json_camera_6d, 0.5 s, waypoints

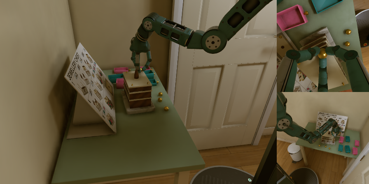R 9 -118 985, 1 87 49, 70 34 -63, 15, tips 0 -16 152, 13 8 152, -15 8 152. Base. Camera 1331, -1 -87 -49
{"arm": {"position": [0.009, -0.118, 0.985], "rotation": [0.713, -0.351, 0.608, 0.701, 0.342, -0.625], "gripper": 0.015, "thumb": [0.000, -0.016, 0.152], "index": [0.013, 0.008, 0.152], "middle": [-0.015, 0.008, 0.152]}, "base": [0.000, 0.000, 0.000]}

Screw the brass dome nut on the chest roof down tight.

{"arm": {"position": [0.010, -0.120, 0.985], "rotation": [1.000, -0.011, 0.004, 0.009, 0.486, -0.874], "gripper": 0.000, "thumb": [0.000, 0.002, 0.142], "index": [-0.008, -0.005, 0.137], "middle": [0.008, -0.005, 0.137]}, "base": [0.000, 0.000, 0.000]}
